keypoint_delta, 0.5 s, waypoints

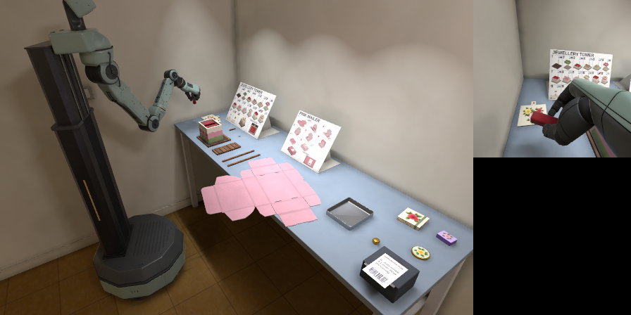R -328 617 1903, -7 89 45, 99 2 12, 8, tips 20 36 148, 21 74 150, 8 53 78, -14 51 69. Base. Camera 824, -2 50 86, 100 5 0

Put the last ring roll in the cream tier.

R523522395566497510546497488t501506499i501494499m500500500r500499500 B500500500
